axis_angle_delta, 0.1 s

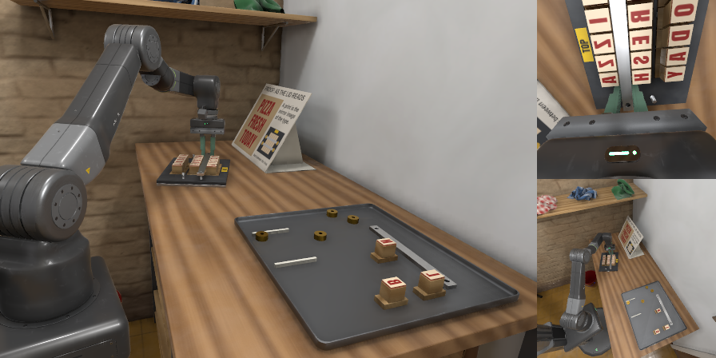R 564 478 45, -2 -5 -100, -87 49 0, 19. Base. Camera 78 -677 365, 51 80 -31, 85 -52 5

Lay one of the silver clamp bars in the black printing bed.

position: 0.0 0.0 -0.5; rotation: -0.93 0.37 -0.05 0.1; gripper: 0.0
